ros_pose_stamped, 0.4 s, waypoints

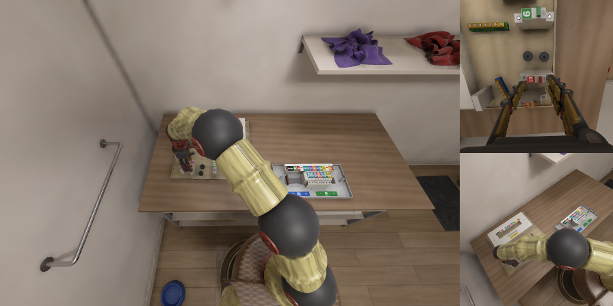R 508 464 906, 0 0 -100, -100 -6 0, 56. Base. Camera 48 204 1758, 54 4 -84, 8 -100 0
pose: {position: {x: 0.5081, y: 0.4644, z: 0.9058}, orientation: {x: 0.728, y: -0.686, z: 0.000, w: 0.001}}
gripper: {position: 0.0564}
base: {forward: 0.0000, left: 0.0000, turn_left: 0.000}

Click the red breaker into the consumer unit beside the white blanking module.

pose: {position: {x: 0.5073, y: 0.4644, z: 0.8987}, orientation: {x: 0.728, y: -0.685, z: 0.000, w: 0.001}}
gripper: {position: 0.0334}
base: {forward: 0.0002, left: -0.0001, turn_left: 0.000}
